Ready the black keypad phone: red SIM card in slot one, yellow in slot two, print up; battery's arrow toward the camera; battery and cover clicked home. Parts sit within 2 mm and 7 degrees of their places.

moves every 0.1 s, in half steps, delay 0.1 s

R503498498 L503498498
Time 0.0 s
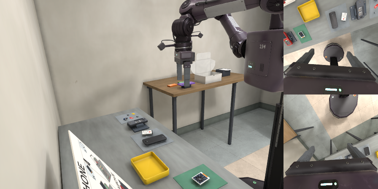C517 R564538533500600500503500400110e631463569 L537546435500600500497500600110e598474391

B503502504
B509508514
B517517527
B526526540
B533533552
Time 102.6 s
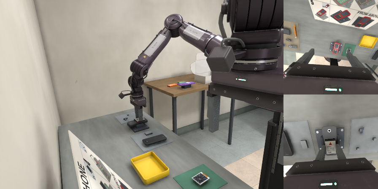C517 R486606481501600500456500590033e542485497 L538546319500600500448500585110e612474311

R503504498
hold
R504500500500500500505
R503498501
hold
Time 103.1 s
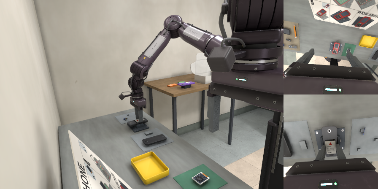C517 R486607481501600500456500590033e541486497 L538546319500600500448500585110e612474311

hold
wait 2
R504494500501500502500
R504490500e498492492
R504488500
R503488498
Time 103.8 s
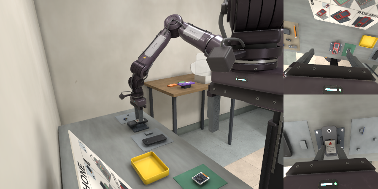C517 R486606481500600500456500590038e541485497 L538546319500600500448500585110e612474311

R502492499498500501500
hold
hold
R504498500500500500474
hold
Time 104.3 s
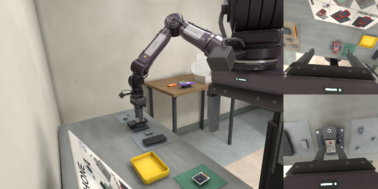C517 R486605481500600500456500590038e542484497 L538546319500600500448500585110e612473311

hold
hold
hold
hold
hold
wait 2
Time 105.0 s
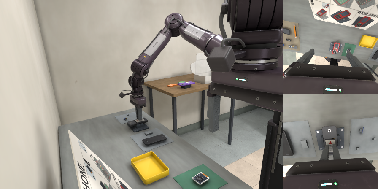C517 R486605481500600500456500590012e542484497 L538546319500600500448500585110e612473311

R503500501
R503504501
R503506501
R503508498
R503508498
R502506499
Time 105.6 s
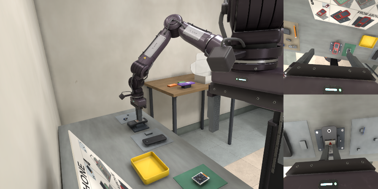C517 R486607481500600500456500590012e541485497 L538546319500600500448500585110e612473311

hold
R503506501
R503506501500500500500
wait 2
R504496500
R505486497500500500540
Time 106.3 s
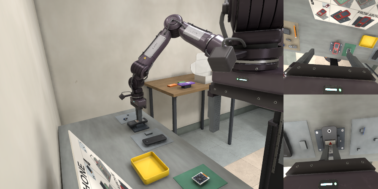C517 R486607481500600500456500590012e541485497 L538546319500600500448500585110e612474311

R509474483500500500540
R517468467500502500540
R525476448501502502540
R531488431501504502539
R537496413500504500500
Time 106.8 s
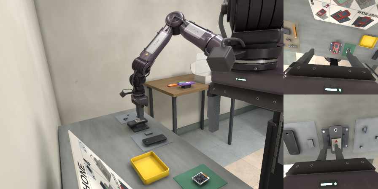C517 R489602474500600500457500590032e543482496 L538546319500600500448500585110e612473311

R542498401499504498500
R543498399500506500500
R541496404500506500500
R536496419e475496461
R532496435498502501500e479496464
